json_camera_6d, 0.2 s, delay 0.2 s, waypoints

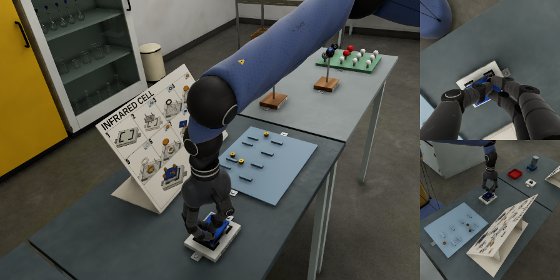R -2 210 798, 4 81 59, -93 25 -28, 0, tips 0 -6 174, 15 11 177, -15 5 176. Camera 684, -10 -82 -57
{"arm": {"position": [-0.002, 0.210, 0.798], "rotation": [0.376, 0.530, -0.760, -0.926, 0.254, -0.280], "gripper": 0.000, "thumb": [0.000, -0.006, 0.174], "index": [0.015, 0.011, 0.177], "middle": [-0.015, 0.005, 0.176]}}

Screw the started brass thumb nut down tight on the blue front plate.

{"arm": {"position": [0.003, 0.217, 0.803], "rotation": [0.059, 0.588, -0.807, -0.997, 0.074, -0.019], "gripper": 0.000, "thumb": [0.000, 0.007, 0.167], "index": [0.015, -0.005, 0.171], "middle": [-0.015, -0.004, 0.172]}}
